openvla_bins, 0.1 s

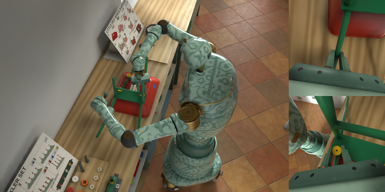R -12 -15 1791, 14 92 36, -97 20 -15, 28. L -221 109 1776, 14 31 94, 91 34 -25, 15. Base. Camera 2391, 0 -59 -80

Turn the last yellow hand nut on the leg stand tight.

128 128 128 128 146 151 0 128 128 128 128 128 128 1 128 128 128
